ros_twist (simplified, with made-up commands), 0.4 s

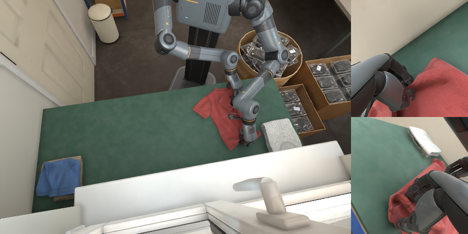R 290 285 20, 4 -5 -100, 60 80 -2, 44, tips 17 16 124, 26 77 125, 6 77 124, -15 77 121. L 575 405 14, 1 0 -100, -80 -60 -1, 0, tips 17 -41 120, 24 -56 123, 6 -59 123, -14 -58 121. Base. Camera 940 134 974, -36 -11 -93, -33 94 1

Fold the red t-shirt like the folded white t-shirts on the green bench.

right_twist: {linear: {x: 0.000, y: 0.000, z: 0.000}, angular: {x: 0.00, y: 0.00, z: 0.00}}
right_gripper: {position: 0.044}
right_thumb: {thumb_x: 0.000, thumb_y: 0.000, thumb_z: 0.000}
right_index: {index_x: 0.000, index_y: 0.000, index_z: 0.000}
right_middle: {middle_x: 0.000, middle_y: 0.000, middle_z: 0.000}
right_ring: {ring_x: 0.000, ring_y: 0.000, ring_z: 0.000}
left_twist: {linear: {x: -0.001, y: -0.001, z: -0.005}, angular: {x: 0.00, y: 0.00, z: 0.00}}
left_gripper: {position: 0.004}
left_thumb: {thumb_x: -0.008, thumb_y: 0.049, thumb_z: 0.022}
left_index: {index_x: 0.002, index_y: -0.021, index_z: 0.011}
left_middle: {middle_x: 0.000, middle_y: -0.006, middle_z: 0.006}
left_ring: {ring_x: 0.001, ring_y: 0.011, ring_z: 0.000}
cmd_vel: {linear: {x: 0.000, y: 0.000}, angular: {z: 0.000}}
